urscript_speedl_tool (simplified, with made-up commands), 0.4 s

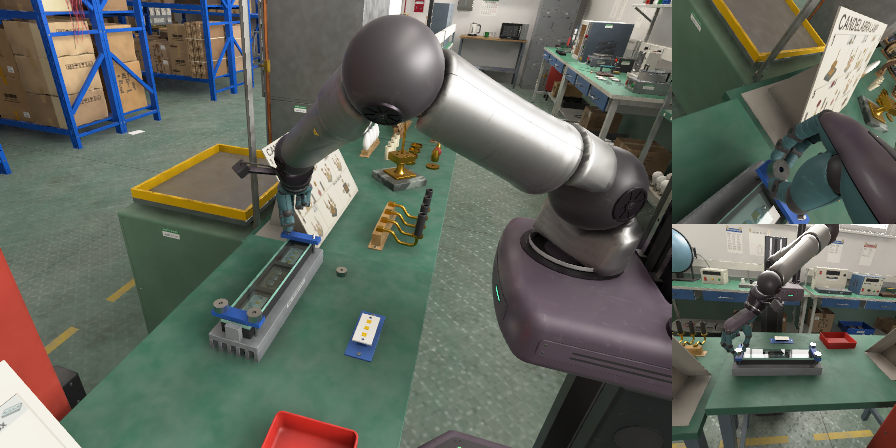R -91 453 798, 1 100 0, -14 0 99, 17, tips 15 30 124, 25 61 126, 6 63 125, -10 43 56, -22 42 51. Base. Camera 1376, 2 49 87, 100 -4 0

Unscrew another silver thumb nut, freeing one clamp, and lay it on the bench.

speedl(in_tool([0.003, -0.002, -0.081, 0.01, 0.00, 0.98]), a=5)
rq_move(250)
set_thumb([0.000, 0.000, 0.000])
set_index([0.000, 0.000, 0.000])
set_middle([0.000, 0.000, 0.000])
set_ring([0.000, 0.000, 0.000])
set_little([0.000, 0.000, 0.000])
set_base([0.000, 0.000, 0.000])
